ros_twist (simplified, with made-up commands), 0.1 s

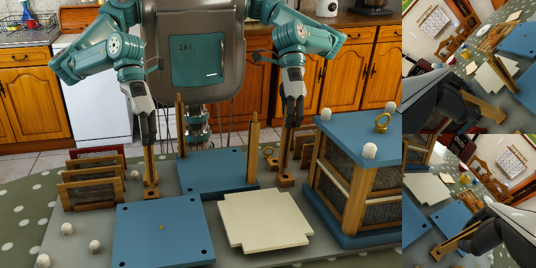R 584 -198 209, -1 -1 -100, 99 16 -1, 17, tips 15 28 124, 21 60 126, 4 61 125. L 578 166 209, 0 0 -100, -100 10 0, 21, tips 15 -26 124, 21 -61 125, 4 -61 125. Base. Camera 1289 -180 591, -87 14 -48, 17 98 -3

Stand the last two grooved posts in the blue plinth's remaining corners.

right_twist: {linear: {x: 0.011, y: 0.095, z: 0.043}, angular: {x: 0.02, y: -0.02, z: 1.34}}
right_gripper: {position: 0.002}
right_thumb: {thumb_x: 0.000, thumb_y: 0.000, thumb_z: 0.000}
right_index: {index_x: 0.003, index_y: -0.014, index_z: -0.002}
right_middle: {middle_x: 0.000, middle_y: -0.012, middle_z: -0.003}
left_twist: {linear: {x: -0.128, y: -0.086, z: 0.051}, angular: {x: -0.05, y: 0.06, z: -1.16}}
left_gripper: {position: 0.003}
left_thumb: {thumb_x: 0.000, thumb_y: -0.073, thumb_z: -0.020}
left_index: {index_x: -0.010, index_y: 0.048, index_z: -0.007}
left_middle: {middle_x: 0.000, middle_y: 0.013, middle_z: 0.001}
cmd_vel: {linear: {x: 0.000, y: 0.000}, angular: {z: 0.00}}
